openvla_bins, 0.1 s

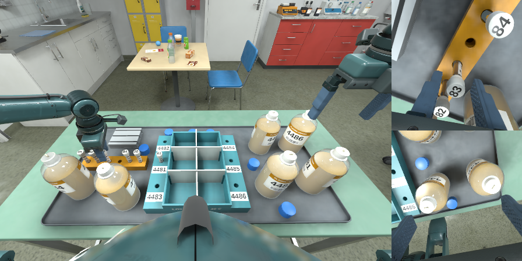R 328 -39 345, 0 71 71, 100 0 0, 110. L -332 82 549, -13 73 67, 27 68 -68, 38. Base. Head 0 45. Camera 531, 0 -71 -71

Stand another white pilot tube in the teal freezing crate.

128 128 128 128 128 128 255 128 128 128 128 128 128 39 128 128 128 128 128
